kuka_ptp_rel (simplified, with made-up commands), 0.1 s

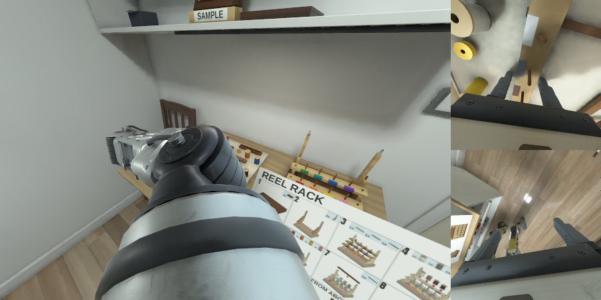R joints 103 71 -96 114 -84 94 -137, 386 -314 264, 0 0 -100, 0 -100 0, 110. L joints 114 137 -124 77 86 -71 79, 41 635 25, 12 -12 -98, 71 71 0, 55. Torso joints 474. Base. Head 80 37. Camera 55 86 561, 14 79 -60, 98 -17 0

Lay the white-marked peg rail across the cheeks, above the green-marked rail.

L: PTP_REL {A1 -0.04, A2 0.03, A3 0.03, A4 0.07, A5 -0.02, A6 0.01, A7 0.04}
L: GRIP(15.0)
